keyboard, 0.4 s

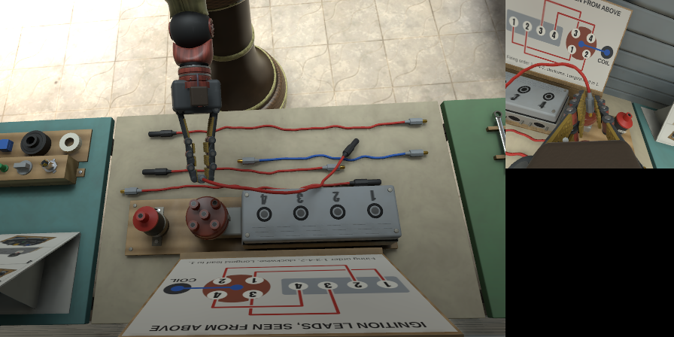R -148 665 235, 2 44 -90, -94 -30 -17, 17. Camera 882, -6 94 34, 100 7 0

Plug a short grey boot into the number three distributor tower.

> d13 f11 s41 k11 e4 l12 x17
